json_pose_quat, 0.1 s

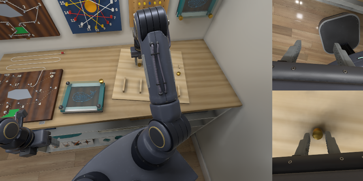R 519 -425 37, 0 0 -100, -47 -88 0, 34. L 311 199 121, 0 0 -100, -35 -94 0, 72. Base. Head -36 58. Camera 28 -41 691, 43 -31 -85, -59 -81 0
{"right": {"position": [0.519, -0.425, 0.037], "rotation": [0.001, 0.970, -0.245, 0.000], "gripper": 0.034}, "left": {"position": [0.311, 0.199, 0.121], "rotation": [0.001, -0.984, 0.177, 0.000], "gripper": 0.072}, "base": [0.000, 0.000, 0.000], "head": [-0.627, 1.015]}

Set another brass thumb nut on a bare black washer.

{"right": {"position": [0.519, -0.425, 0.031]}, "head": [-0.625, 1.015]}
